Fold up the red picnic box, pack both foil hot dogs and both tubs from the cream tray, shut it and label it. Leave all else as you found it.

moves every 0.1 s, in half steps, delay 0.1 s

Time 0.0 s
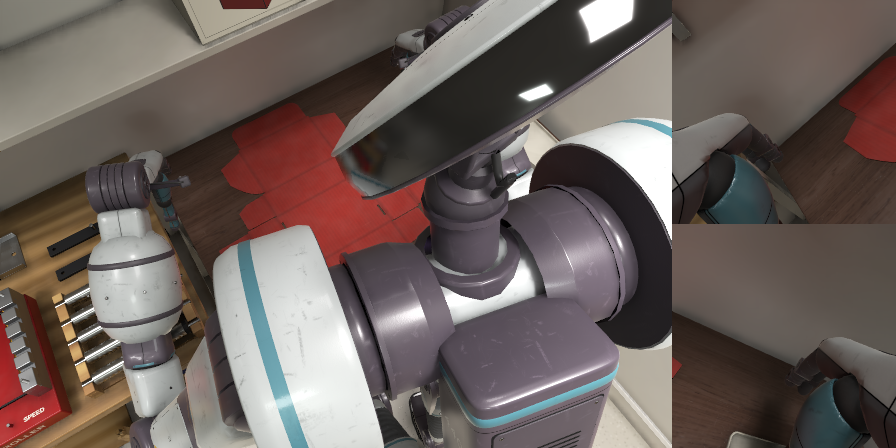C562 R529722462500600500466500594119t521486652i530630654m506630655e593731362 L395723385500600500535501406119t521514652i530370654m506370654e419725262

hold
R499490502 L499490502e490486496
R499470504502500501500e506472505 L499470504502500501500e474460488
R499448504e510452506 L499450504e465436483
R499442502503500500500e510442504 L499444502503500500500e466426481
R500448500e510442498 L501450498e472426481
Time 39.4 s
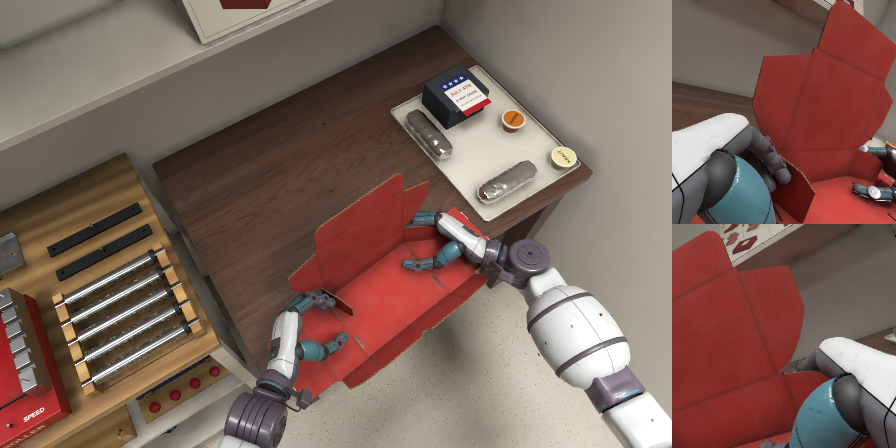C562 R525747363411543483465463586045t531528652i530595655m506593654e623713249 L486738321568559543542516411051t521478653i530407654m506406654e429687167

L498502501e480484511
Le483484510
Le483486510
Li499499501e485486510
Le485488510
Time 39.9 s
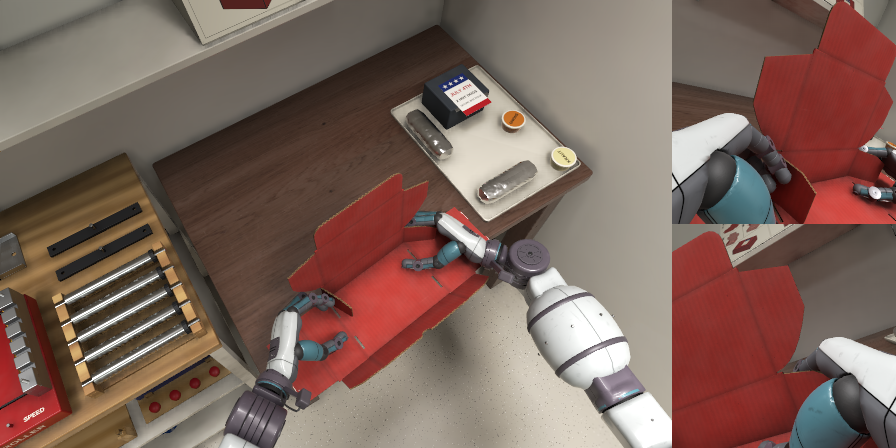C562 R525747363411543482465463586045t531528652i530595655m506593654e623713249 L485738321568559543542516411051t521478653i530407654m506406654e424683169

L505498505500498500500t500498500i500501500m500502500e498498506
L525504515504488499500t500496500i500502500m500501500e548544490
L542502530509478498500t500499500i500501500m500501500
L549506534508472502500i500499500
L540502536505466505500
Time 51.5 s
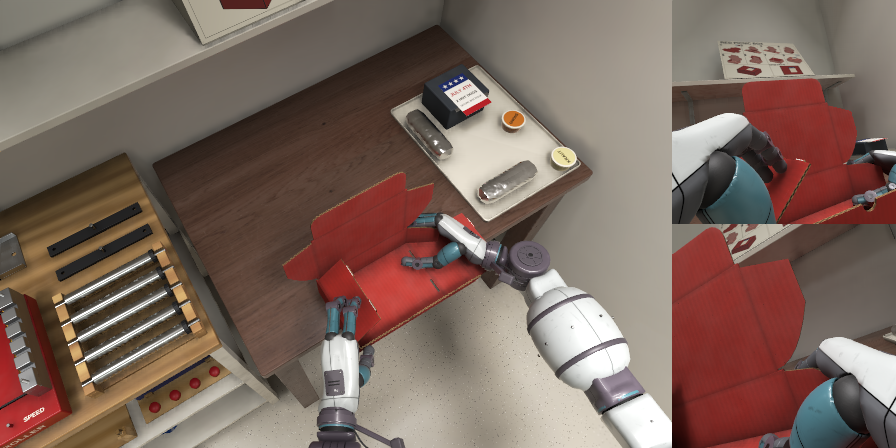C562 R525748363411542483466463586034t531535651i530591654m506586654e622714249 L499728315524568569527564428085t522495653i530390654m506391654e489709144

Rt491490502i500498500m500501500 L509508519465518513500i500501500e427498557
Ri500498500 L508506515467518514500i500502500m500501500e428494559
L508510508470520513500t500491500i500505500m500503500e420488557
Rt490489502i500499500 L504510501477526510500t500484500i499509500m500505500e402476550
Rm500501500 L500508492483534510500t500481499i499511500m500507500e383462543
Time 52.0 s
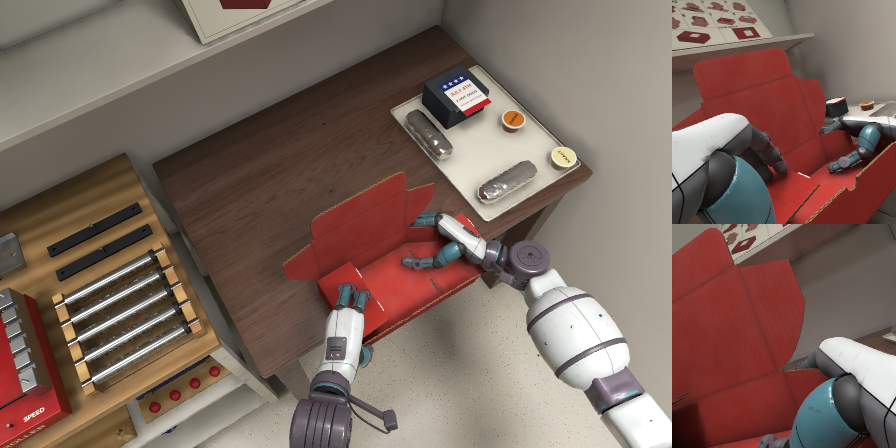C562 R525748363411542483466463586035t531534652i529591655m506588654e622714249 L501730317525587543508542410082t522494654i530393654m505390654e470708158

L495508486489536511500t500489500i500505500m500504500e379450540
L493508486490536514500t499493499i500505500m500508500e388446540
L493508488492536514500m500509500e399446543
L492508490492538514500t498499500e411448545
L491508494492538514500i500502500m500506500e421450547
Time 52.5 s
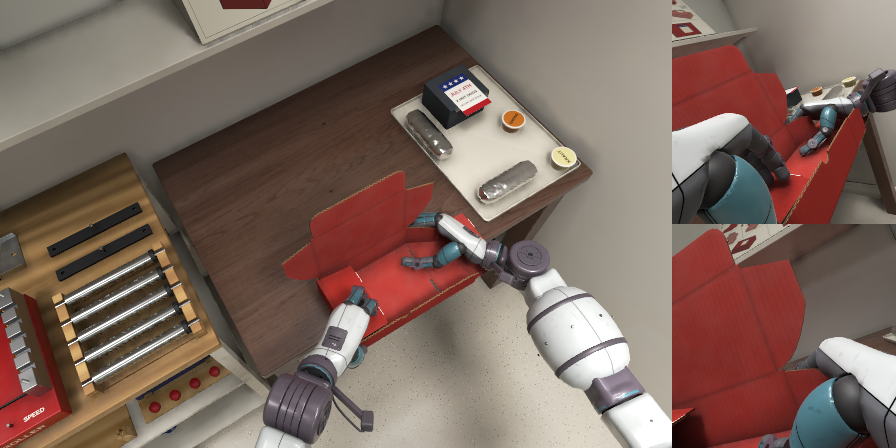C562 R525748363411542483466463586036t531534652i529592655m506589654e622714249 L501732314523594527476532408057t524478653i529404655m505398654e443697169

L490508497494536513500e432450552
L485512510494528515500t498501500i500499500m501502500
L478514529492516514500t498500500i500499500
L481514534493506512500t499504500i500495500m500498500
Rt490488501 L486510527495500511500t499501500i500497500m499499500
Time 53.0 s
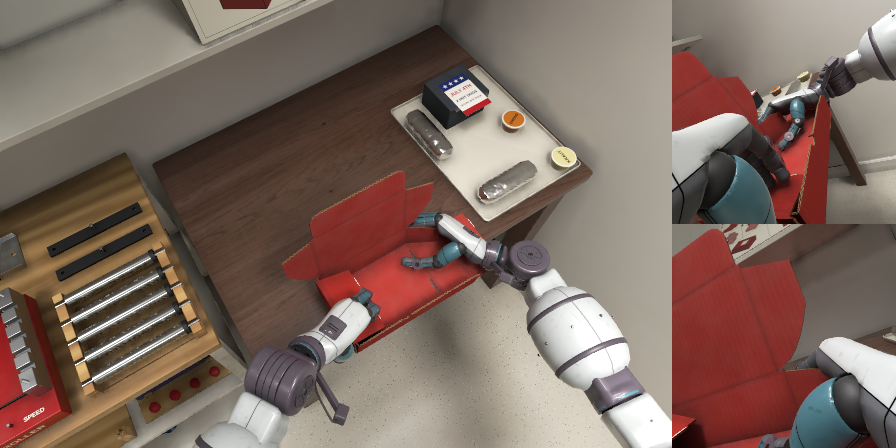C562 R525748363411542483466463586036t531534652i529592655m506589654e622714249 L498734315515597517449522417057t522480653i529404655m506402654e429687182

L491508518495500509500t500504500i500496500m499498501
L494506513497504505500t500501500i500499500m499501501
L495506509497508503500t500502500i500499500m499499501
L498506508498510501500t500499500
L498506506498510501500t500498500i500501500m500501500
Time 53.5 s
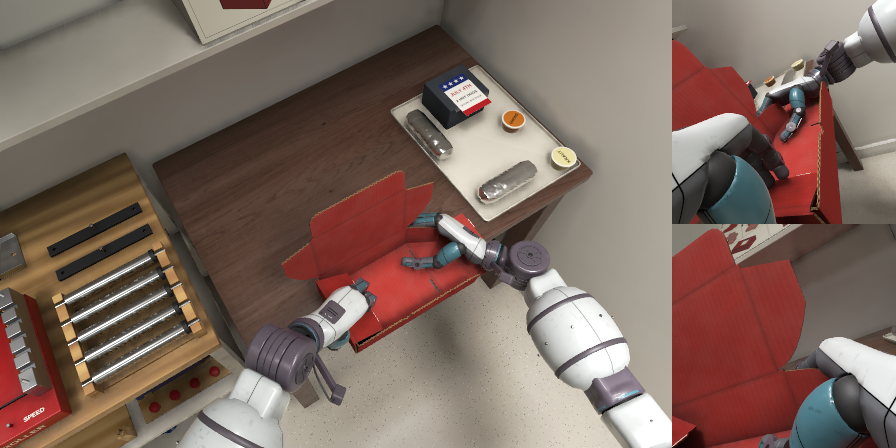C562 R525748363411542483466463586036t531534651i529592655m506589654e622714249 L495735319509599513444516418063t521483653i530400655m506399655e428687189

L498506506498512501500t500493499i500504500m501503499
L498506508498514501500
L498506508497514503500
L498506508497516505500
L498506508497518505500
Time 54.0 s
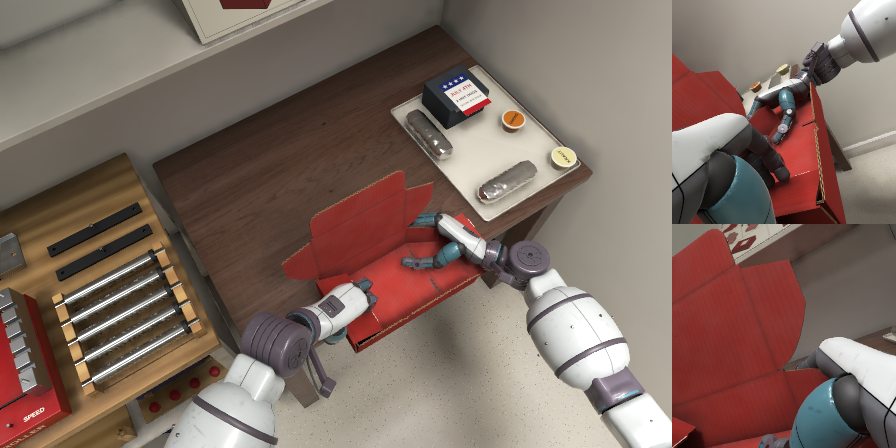C562 R525748363411542483466463586036t531534651i529592655m506589654e622714249 L495736321508599511435514425055t522477653i529404655m506401654e426684194

L497506510498518506500
L497506510499520510500
L495506511501522513500
L495508511502522515500
L492508508502518515500t500497500i500503499m500503500
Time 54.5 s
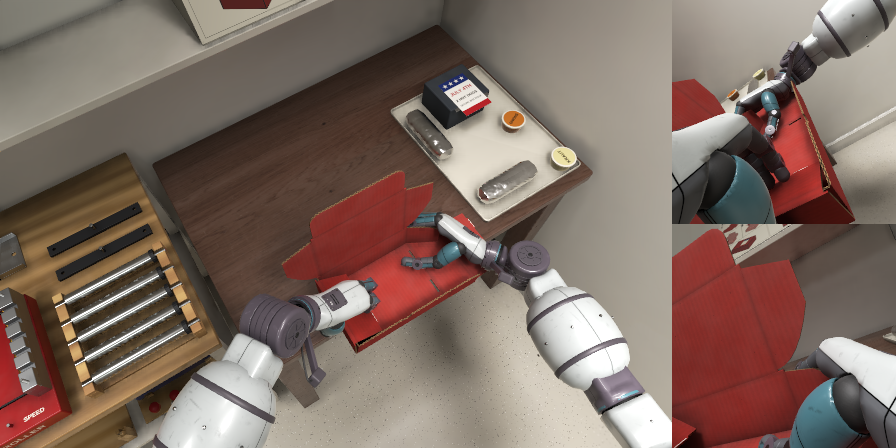C562 R525748363411542483466463586036t531534651i529592655m506589654e622714249 L494737323502599510422508438054t522477652i530404655m506401654e424681202

L492510506500512515500i500503500
L493510504499508510500i500503500m500503500
L496510501498504508500t500498500i500504500
L496508499t500498500i500504500m499502500
Lt500498500i500504500m499502500
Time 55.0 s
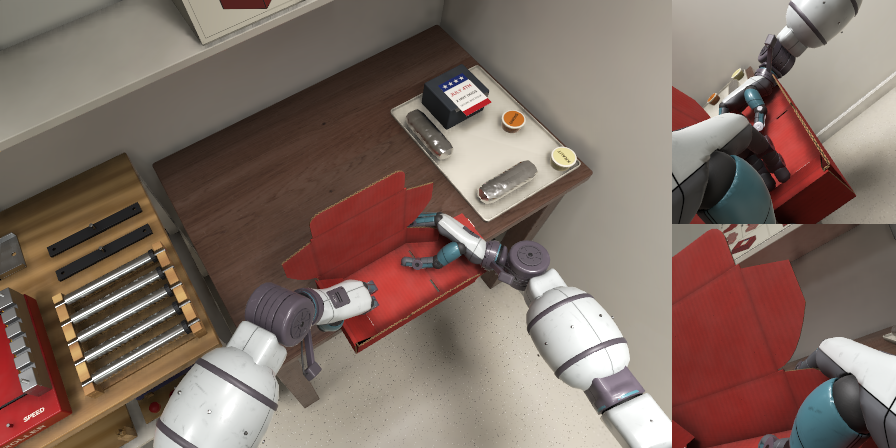C562 R525748363411542483466463586036t531534651i529592655m506589654e622714249 L492739324492599511415499447048t522474652i530405654m506405654e423679206

L498502501499500502500t500498500i500504500m500502500
L499502502t500498500m500502500
Lt500498500i500504499m500502500
Lt500498500i500504499m500502500
L498504499t500498500i500504500
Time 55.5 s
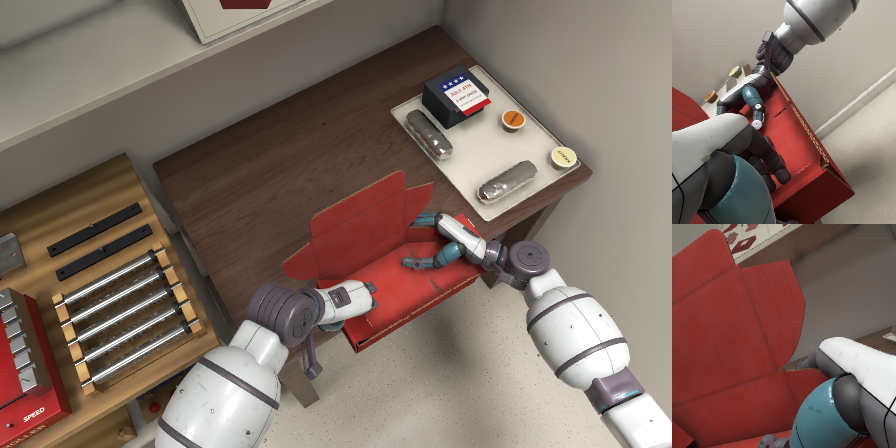C562 R525748363411542483466463586036t531534651i529592655m506589654e622714249 L492740324491599511415498447043t522471653i530408654m506408654e423679207

L496506499497500503500i500504500
L498510493496500507500t500498500i500505500m500501500
L501512488497500512500m500502500
L507516483496500514500t500498499
L509516482496500514500t500498499i500504499m500502500
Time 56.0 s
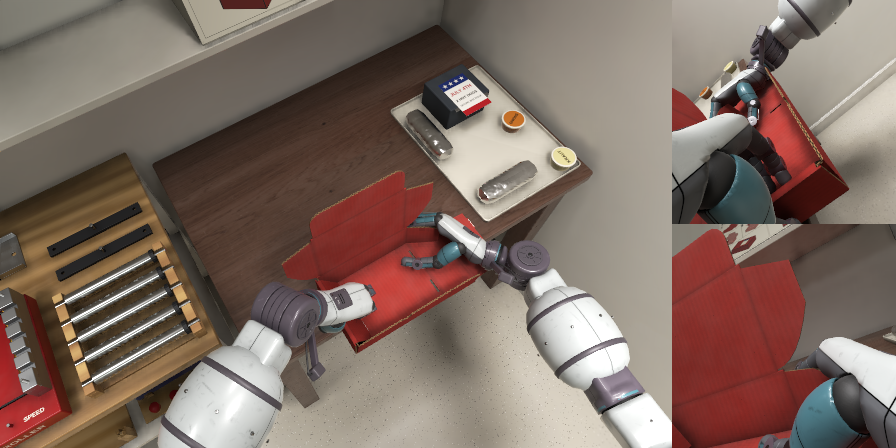C562 R525748363411542483466463586036t531534651i529591655m506589654e622714249 L491741323487599509415493447038t522469653i530411654m506410654e424679207

L506514485497500512500t500498500
hold
Li500502500
Lt499499500i500503500m500501500
L500502500
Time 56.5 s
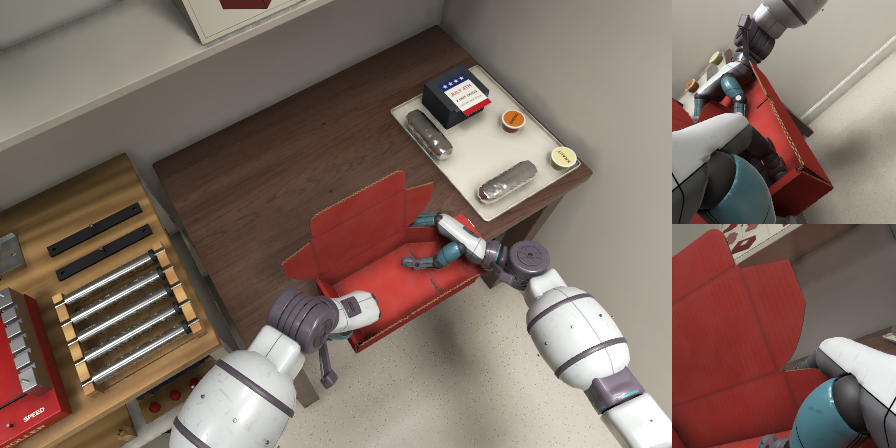C562 R525748363411542483466463586036t531534651i529591655m506589654e622714249 L492743320479598508416486447034t522466652i530412654m506412654e424680208

Lt500499500i500503500m500501500
Lt500499500i500503500m500501500
Lt500499500m500501500
Lt500498500i500503500m500502501
hold
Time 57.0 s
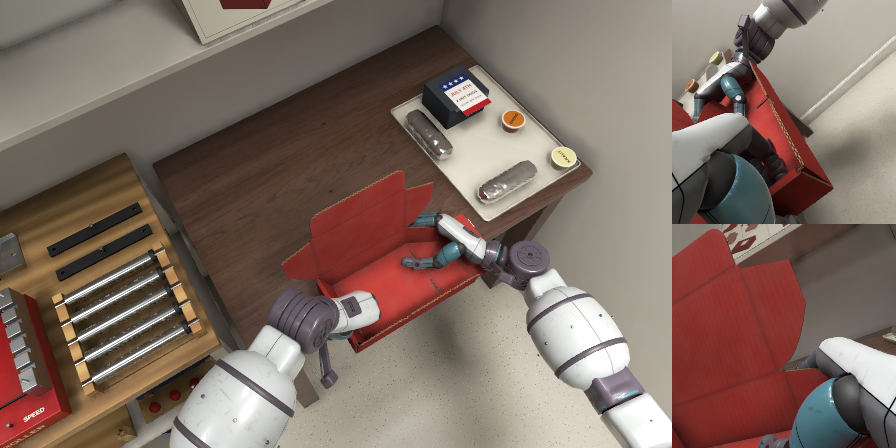C562 R525748363411542483466463586036t531534651i529591655m506589654e622714249 L493743320479598508416486447031t522465652i530414654m506414654e425680208

Lt500498500i500504499m500502500
Lt500498500i500504499m500502499
hold
Li500504500
hold
Lt500499500m500501500
Li500504499
Lm500501500
Lt500497499i500506499m500502500
Lt500496499
Lt500495499i500507499m500503500
Lt500495499
Lt500494498i500508498m500503499
Lt500493498
Lt500492498i500509498m500503499
Lt501491498
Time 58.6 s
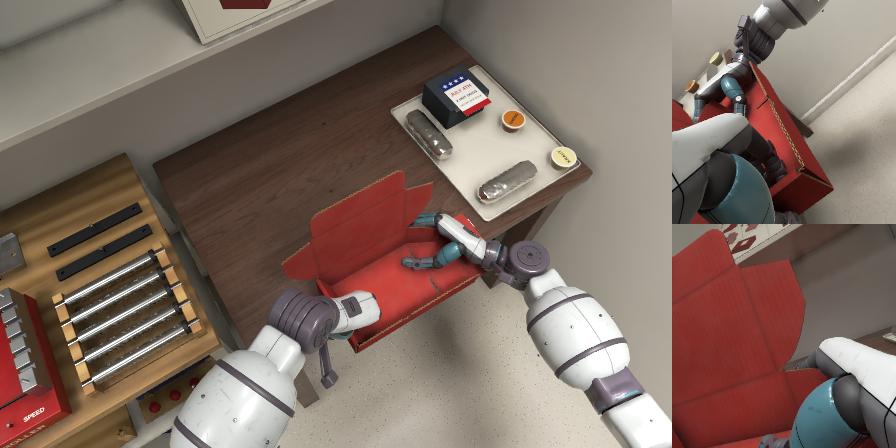C562 R525748363411542483466463586036t531534651i529591655m506589654e622714249 L493743320479598508416486447024t522461652i530417655m506418654e425680208

Lt501490498i500509498m500503499
Lt501490497i500510497
Lt501489497i500511497m500504499
Lt501487496i500513497m500506498
hold
Lt501485496i500513497
Lt501484495i500513496m500505498
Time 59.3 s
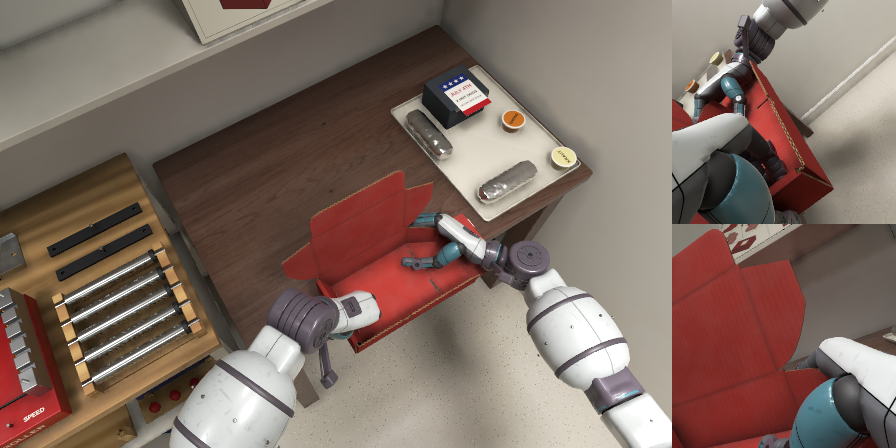C562 R525748363411542483466463586036t531534651i529592655m506589654e622714249 L493744320479598508416486447021t522460652i530418654m506419654e425680207

hold
Lt501483495i499513496m501505499
hold
Lt502482495i500513497m500505499
Lt502481493i500513496m500505498
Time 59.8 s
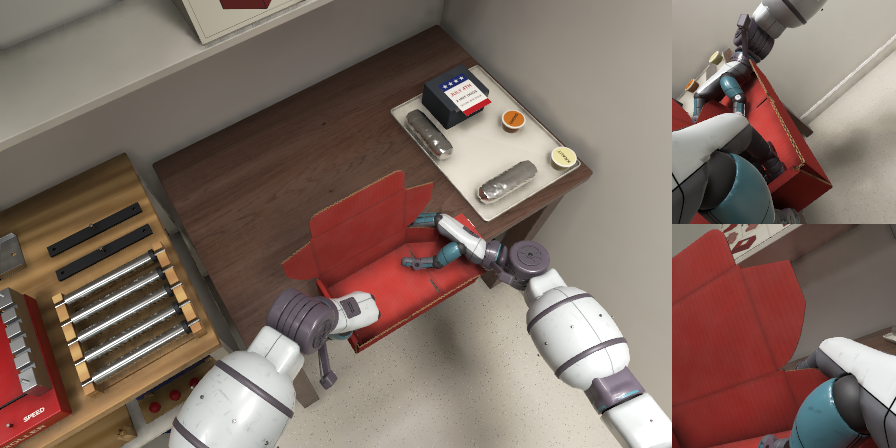C562 R525748363411542483466463586036t531534651i529592655m506589654e622714249 L492744320479598507416486447016t522458652i529422654m506422653e424680207

Lt502479493i500513496m500505498
Lt502479493i500513496m500505499
Lt502479493i500513496
Lt502478492i499513496m500505499
Lt502477492i499513496
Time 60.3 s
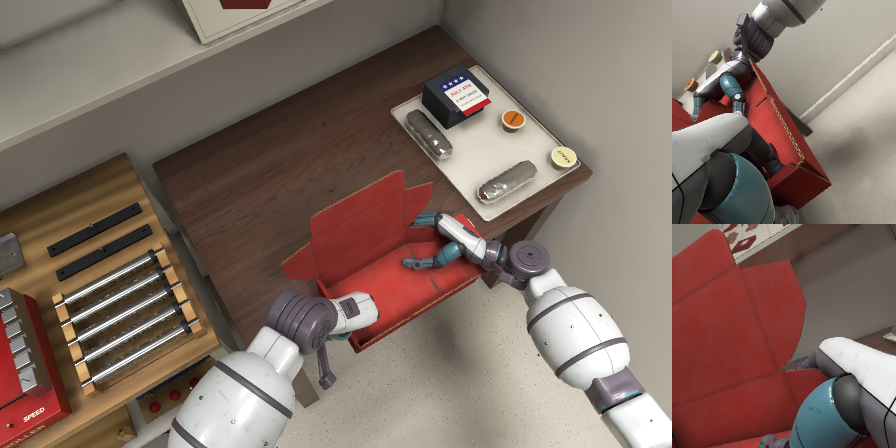C562 R525748363411542483465463586036t531534651i529592655m506589654e622714249 L492744319479597507416486447008t522455651i530427653m506426652e424680207

Lt502479492i500509497m500503499
Lt501485495i500505498m500501500
R501502498501500498500 L505500503503502497500t502480492i500508497m500502499
R511478505499496498500 L502500501511502490500
R522464512497490495500 L498500499516500486500t503473489i499514495m500505498
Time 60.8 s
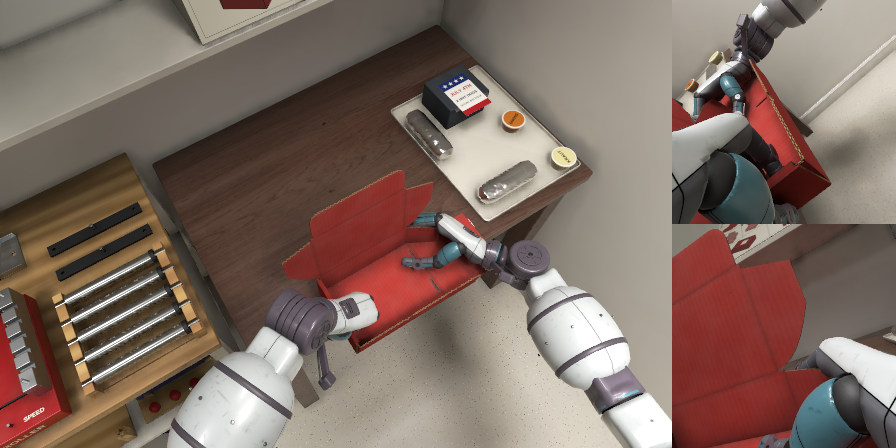C562 R525748363411543482465463586037t530533651i529591655m506589654e623713249 L492744319480598508416487448005t522454651i530429653m506428652e424680207

R533468517495482488500t495489501i500508500m500510500 L495498497517500484500t503473489i499515494m501507497
R539480517490476485500t499498500i500503500m500504500 L493498494517500484500t503473488i500518493m501510496
R541490517486472484500t500497500i500504500m500505500 L495502495517500484500t504473488i500519492m501511495
R541496517486472482500t500496500i500504500m500504500 L495504495514498487500t504472488i499520492m500512495
R539494517486472482500 Lt503474489i499519493
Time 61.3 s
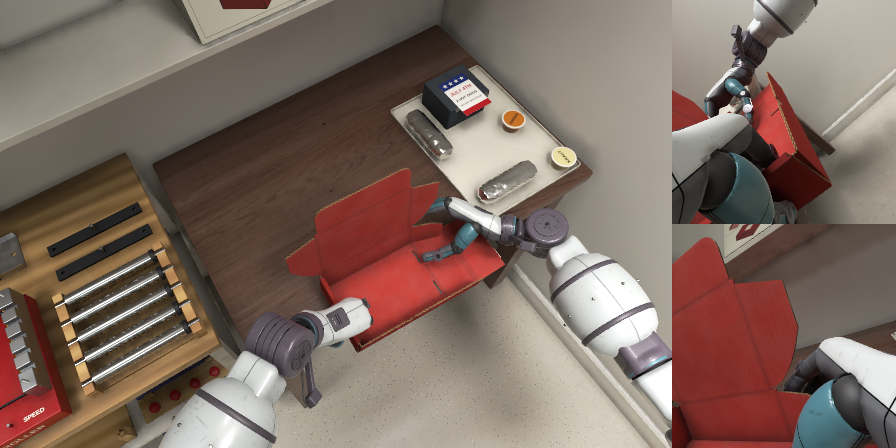C562 R534742366421549465448474581054t522521653i529595655m506595654e637707264 L491743319493597523415506448003t522451651i530428653m506426653e422680195

R540496515486474482500 L499504498502500499500
R539494517486474482500 Lt504472487i500521491m501514493
R536496504491478487500t500501500i500499500
R530498475497492495500t500501500 Lt504475489i499518492m501512494
R515504446501502502500t500503500i500497500m500497500 Lt503479492i499516494m501511495
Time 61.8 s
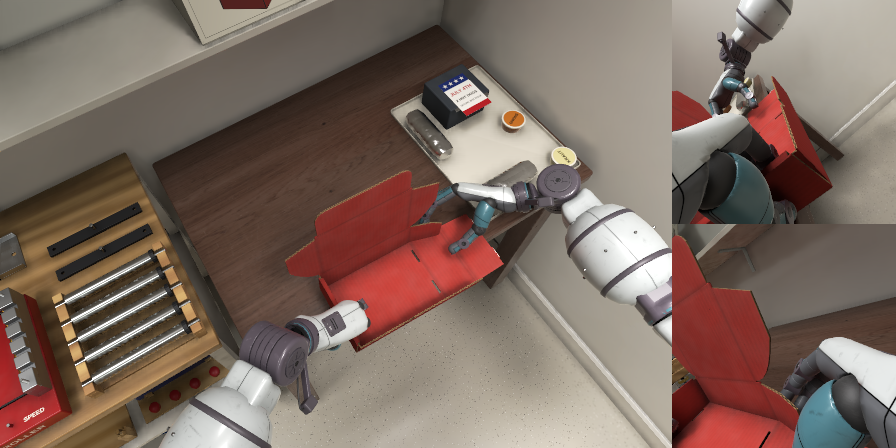C562 R545740369439555443428491569062t521517653i529600655m506599654e645697283 L491743319495596526415510448003t522450651i531428654m506426654e422680193

R500500438505506505500t500507500i500496500m500498500 Lt504475489i499518493m501513494
R484498442507508506500 Lt504471487i499519492m500514493
R471502447507510504500t500506500i501496500m500498500 Lt505470486m500514493
R459506454508512502500t500506499i501495499m500497499 Li498518492
R450504462510514503500t500506499i500495499m500496499 L501500502t504473488i498518493
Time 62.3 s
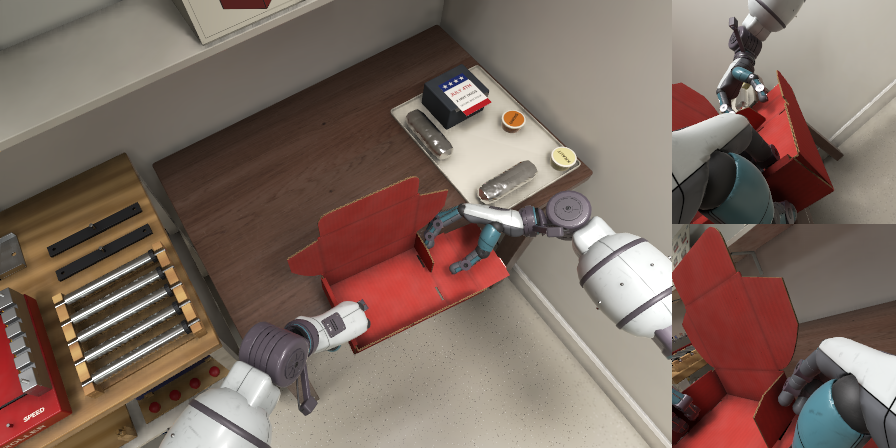C562 R544740355434556449432486572052t522524653i529596655m506597654e650700267 L491743319496597526415510448003t522451651i531429654m506426654e421680193

R450502470510518503500t500507499i500495499m500496499 Lt503479492i498514495m501511495
R455504475510524501500t500506499i500495500m500496500 Lt503482493i499513495m501510495
R461502483508532500500t500494501i500502501m500499501
R466502487508534500500t500491501i500505501 Lm500509495
R470502490509534498500t500490501i500506501
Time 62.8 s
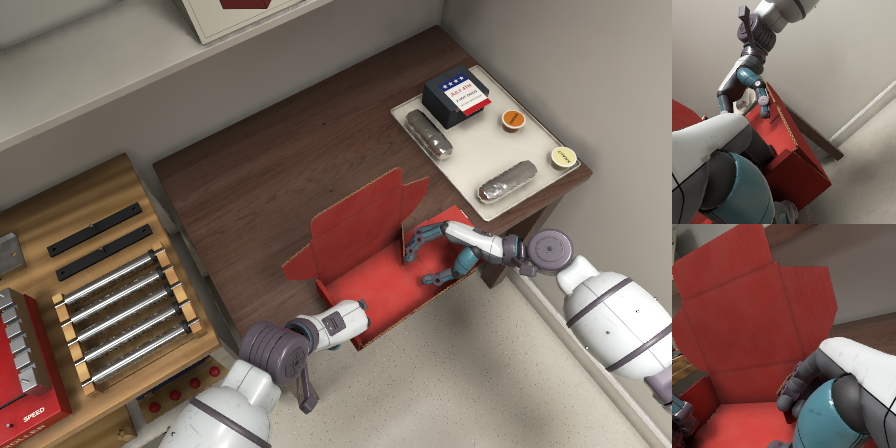C562 R531741349426559467447479583038t522531652i530588654m506591654e646705251 L491743319496597526415510448003t523451651i530427654m507427653e422680193

R469504494507536496500t500493501
R468502498505534495500
R464502505505530495500e433524441 Lt502482493
R469502508505522495500t499500500e443518458
R482502504503512497500t500503500i501501500e468510479
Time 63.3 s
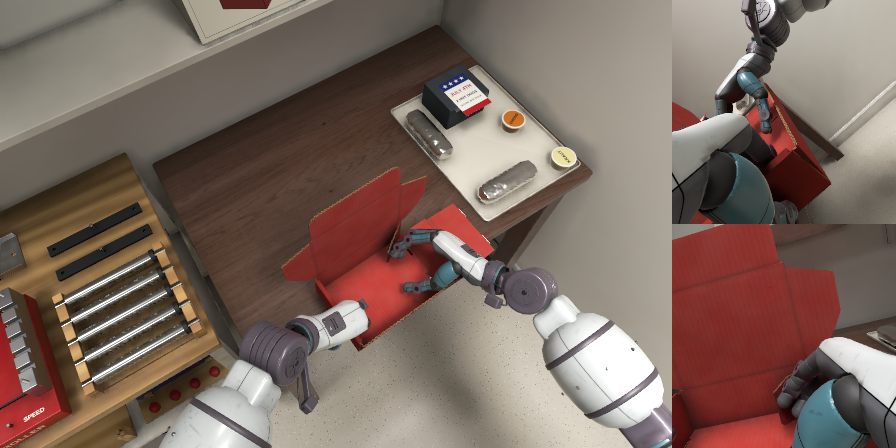C562 R523741349422562494473476593052t521520654i530593655m506592654e635710234 L491743319496597526415510448003t523451651i530427654m506428653e422680193

R499496498504498499500t500502500i501502500m500502500e513496506 Lt502478491i500517493m501510495
R510486486513484499500e570478540 Lt502475489i499519492m501511494
R513474483521474499500t500499499i500503500m500503500e604460569 Lt503472487i499521491m500512494
R511472480523468500500e606452582 Lt502474489i499520492
R504466485522468502500t500497500i500503500m500502500
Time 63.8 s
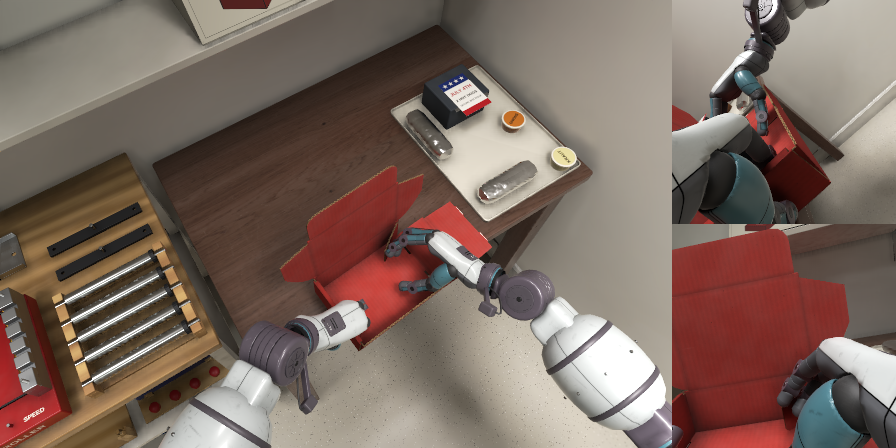C562 R522738347424564496467467589052t521522653i530595655m506594654e643707239 L491743319496597526416510447003t523451651i529427654m506428653e422680193

R497468487522468502500i500501500 Lt504472487i500521491
R490466489522468502500t500497500m500503500 Lt503477491i501518493m501510495
R486464490521468499500 Lt502483493i501514494m501509495
R482466489521468499500t500498500i499501500m500502500
R479472492522468502500 Lt501482493
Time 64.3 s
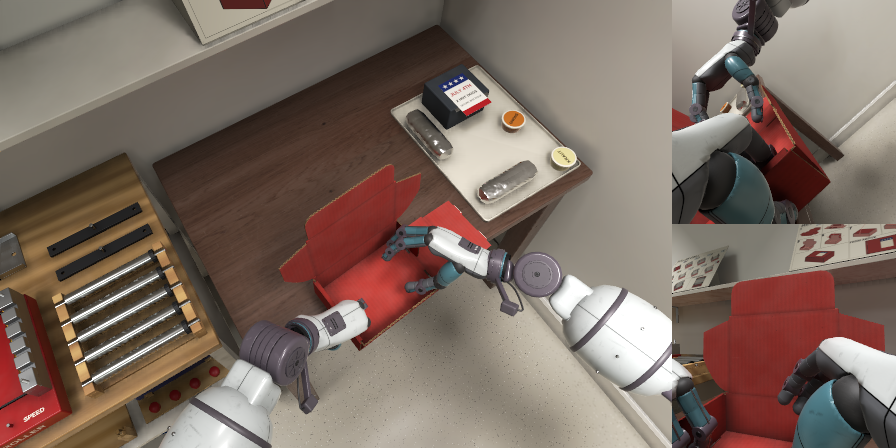C562 R521729343426566488445451567059t521518653i530597655m506598654e657699256 L491743319496597526415510448003t523451651i530427654m505428653e422680193

R475480493522466502500t500498500i500502500m500502500
R471486492521466499500
R467492493521468499500t500498500i500503500m500503500
R465498493523470500500i500502500
R461504492523468500500t500498500i500502500m500502500
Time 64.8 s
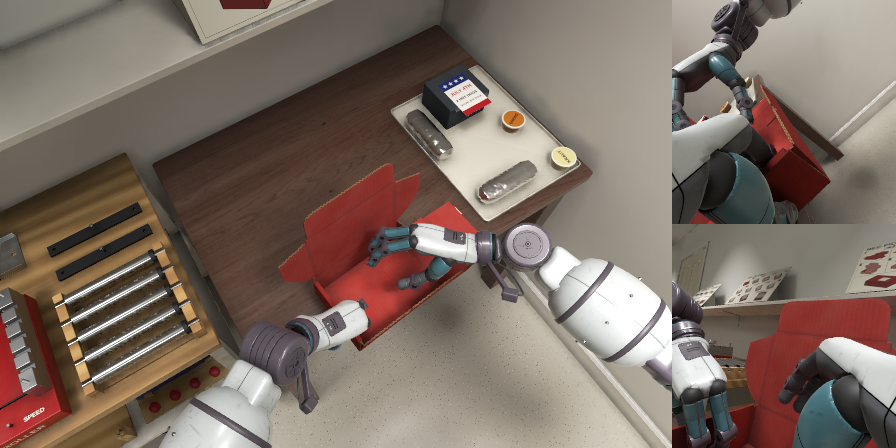C562 R514725341431569481429440537063t521516653i530600655m506600654e650701266 L491743319496597526416510447003t523451651i530427654m505428653e422680193

R461506492521468499500t500498500i500502500
R461508490521468499500t500497500i500502500m500502500
R464510488521470499500i500502500
R464510486521470499500t501498500i500502500m500502500
R467512485521468499500t501498500i500502500m500502500
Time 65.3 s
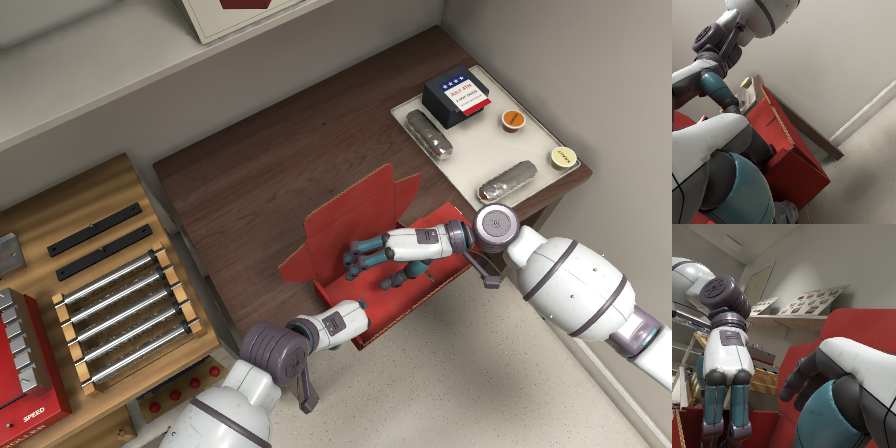C562 R504727338437574477424435503070t521513653i530603655m505603654e639702277 L491743319495597526416510447003t523451651i530427654m505428652e422680193

R467516485523468500500t500498500i500502500m500503500
R467518483523470500500t500498500i500502500
R473514485517476498500
R488508493509486498500t500499500 Lt500483494i499514495m501510495
hold
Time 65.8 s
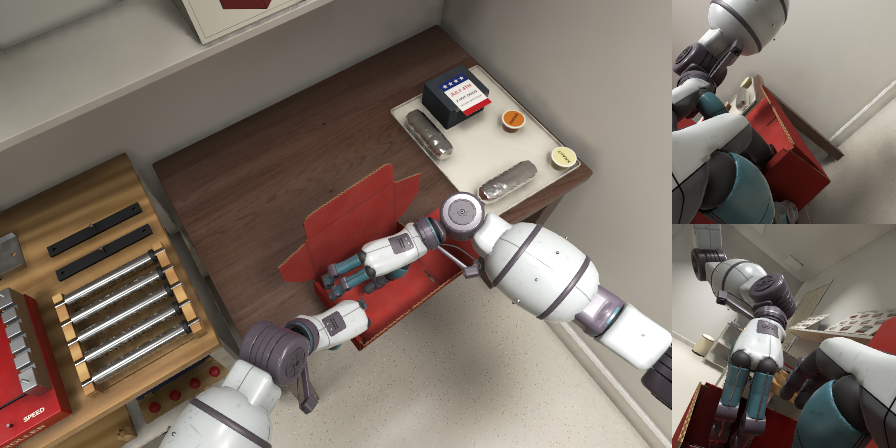C562 R496731334443578475427438470075t521511653i530606655m505606654e629702287 L491743319496597526416510447003t523451651i530427654m505428652e422680193

hold
hold
hold
R498500499
L501498498
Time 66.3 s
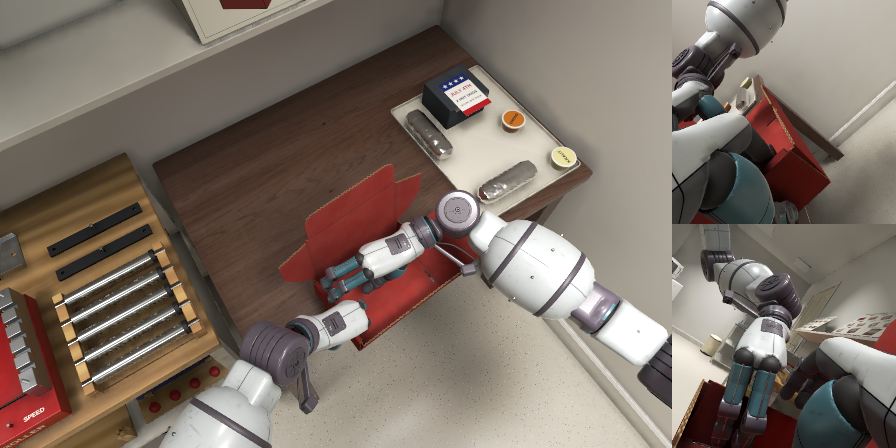C562 R496731333444579475428438468076t521510653i530606655m505606654e628701288 L491743319496597526415510447003t522451651i529427654m506428653e422680193

hold
hold
hold
R495512503500492500500
R488522507500486500500
R488528507500488500500
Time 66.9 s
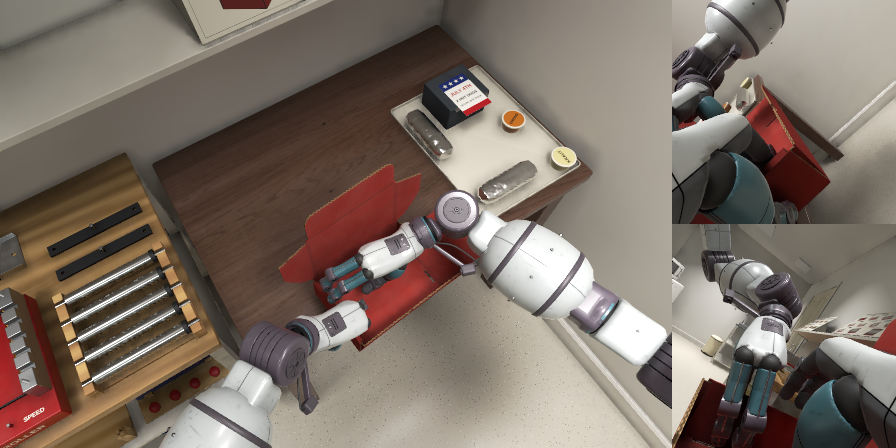C562 R496732333444579474429439467076t521510653i530606655m505606654e627701289 L491743319496597526415510447003t522451651i529427654m506428653e422680193

R493530504500492500500 L499500502
R499530502
R503528503501498498500
R504526501 Lt500479491i500515494m501511493
Ri500495500m500494501 Lt501475489i500518493m501512493
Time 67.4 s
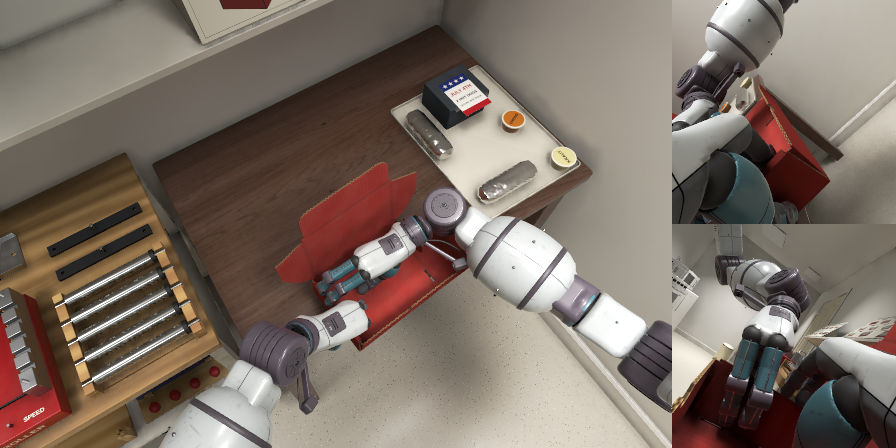C562 R494738335445578470432437462080t521510653i530611654m505611654e621702291 L491743319495597526415510447003t522452652i529427654m506429652e422680193

R499520498i500492500m501492501 Lt502471487i500520492m501513492
R499518498i500491501m501490501
Ri499489501m500489501
Ri499488501m500488501 L502498501500502500500
R501518496502504492500i499488500m500487500 L500496500500506500500
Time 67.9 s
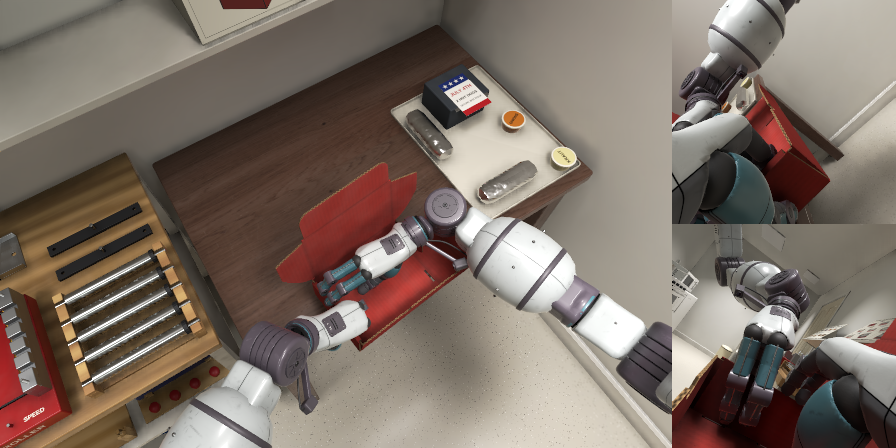C562 R494738335444577470433436462082t521510653i530612654m506612654e621702291 L491743319496597526416510447003t523451652i531428654m507429652e422680193

R503518497502510492500i499487500m500487500 L498496499500508500500
R505520497502512492500m500486500 L498496499500510500500
R505520497502510492500i500487500m500485499 L498496499501512498500
R506520500500510492500i500486500m500484499 L496496499501512498500t501473488
R506518500501510490500i500485500m500483499 L496496499502510501500
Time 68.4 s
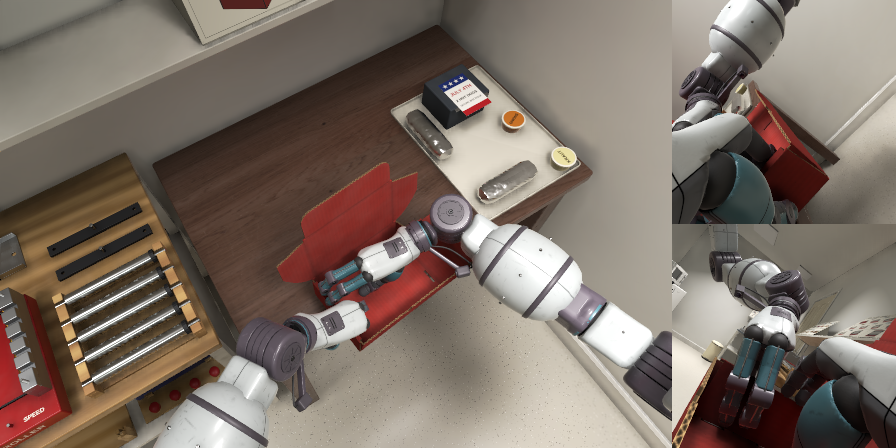C562 R495738334441576473431436467081t521510653i530610654m506611655e624703287 L491743319498597526412510453003t523451651i531427654m507429652e420679195

Rm500482498
R504520501502504492500t500497500i499488501m500484499 Lt500482493i499515495m500509496
Lt500496499i500503499m500502499
Lt500501500i500499500m500499500
R503520503m500484498
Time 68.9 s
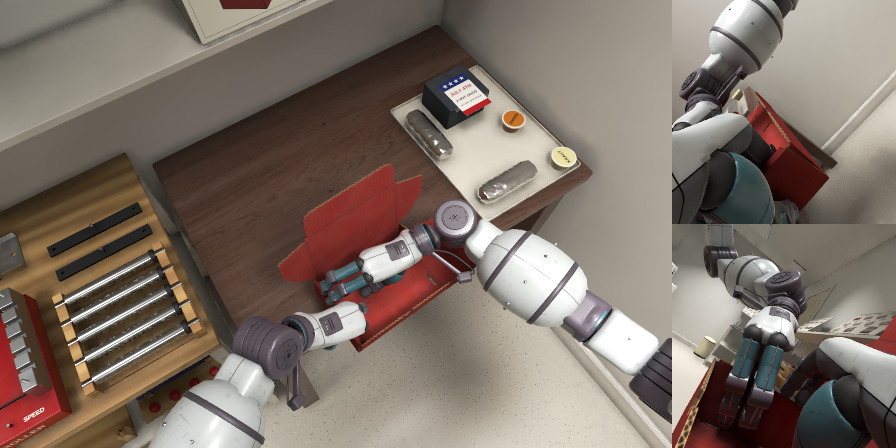C562 R495738334440576475430436470082t521508653i530609655m506611655e625704285 L491743319499596526410510457004t523452652i531426655m507429652e420678195

Li500500499m500500499
Lt500500499i500500499m500499499
Rm500483498 Lt500503500i500497500m500497500
Ri500489500 Lt499511501i500493500m500491501
Lt498512501i499493500m500490502
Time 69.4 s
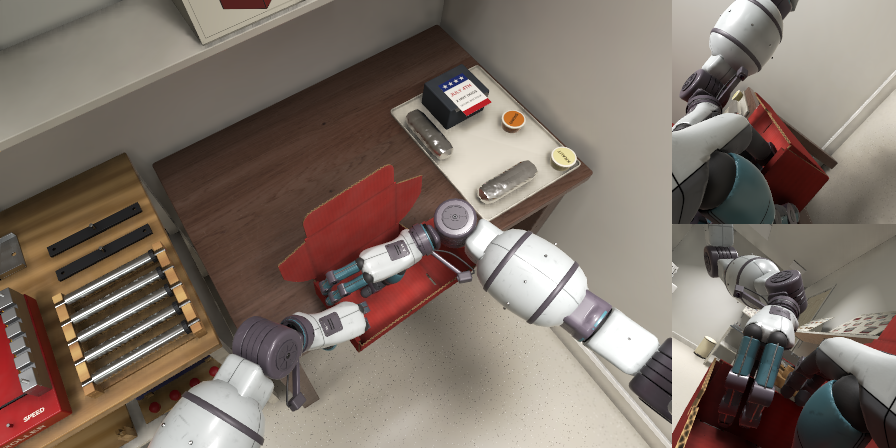C562 R495738334441577475430436470082t521507653i530609655m506610655e625704285 L491743319499596527410511457011t523455652i531422655m507425652e420678195

Rm499483498 Li499497500m499494502
Lt499504501m499499501
Li500501500
R503516503 Lt500503500i500498500m500499500
R509498505i500491500 L501498504m500498500
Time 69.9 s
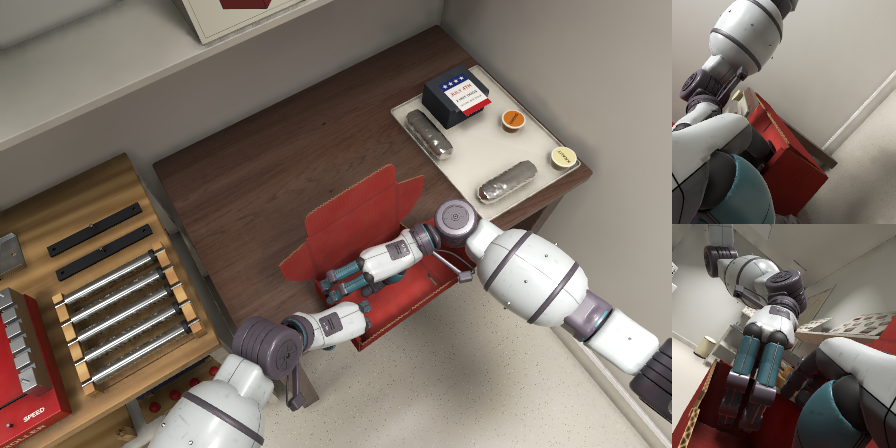C562 R495738334440576475430436470081t521507653i530608655m506609655e625704285 L491743319499596527410510457029t522466653i530417655m506417654e420678195

R516480509m500484498 L501496504t500502500
R520466511i500495500 L501494504t500503500i500497500m500497500
R528456512501504496500t500501500i500501500m501495499 L502494501
R557450513500510500500i500507500m500510501e564480492 L502494499t500505500i500496500m500495500
R589452516499518502500t500503500i500505500m500511502 L504496501496500501500t500502500i500498500m500498500
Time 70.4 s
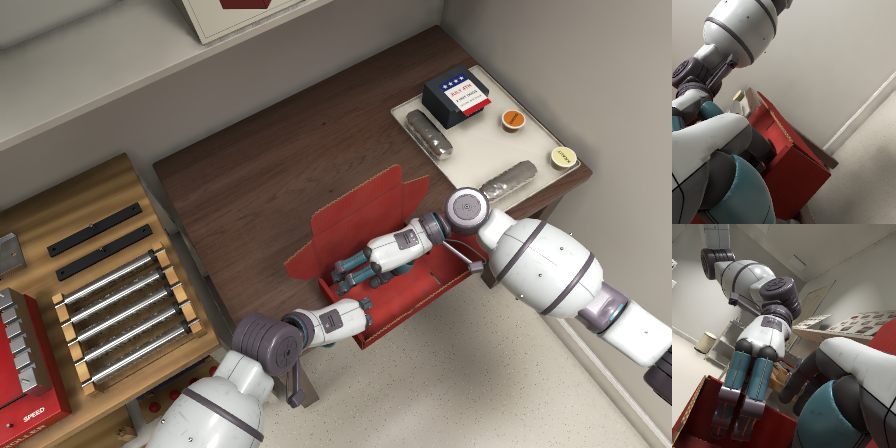C562 R501730337442579478427438471070t521508653i530601655m506595653e631701287 L491741320499596527410510457037t521470653i530413655m506413654e419677196

R603452517499522504500t500501500i500504500m500510501 L505498512489498510500t500505500i500496500m500496500
R605454518498522506500t500502500i500501500m500503501 L506500522485496519500t500502500i500498500m500498500
R605460518498522506500m500501500 L505502526482494522500t500505500i500495500m500495500
R607466516498522506500t500502500i500499500m500498500 L505502526480492520500t500502500i500498500m500498500
R610472513498522506500t500505500i500498500m500499500 L503500528482492520500t500505500i500496500m500496500
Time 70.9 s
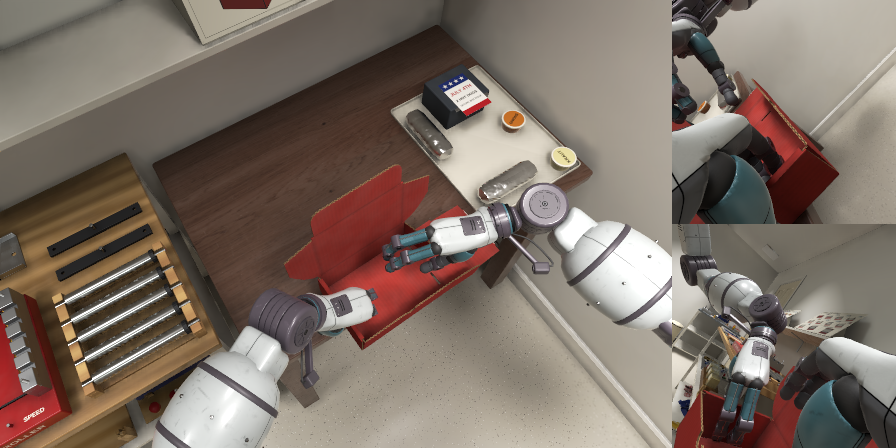C562 R527717342436576489425436486075t521510653i530606655m506606655e654695276 L491741324486598515411495454048t521476653i530407655m506407654e421677205

R611482509500522506500t500501500i500501500e571474428 L503502526482494522500t500502500i500499500m500498500
R614492506500520506500t500501500i500500499e562476421 L503504526482494522500t500505500i500496500m500496500e521488576
R614502506498522506500t500507500i500495500m500497500 L504510524482494520500t500505500i500496500m500496500
R613514503498522506500t500502500i500498500m500498500 L502520515489496511500
R599536493499522504500t500501500i500497500m500496500 L503528503495498505500
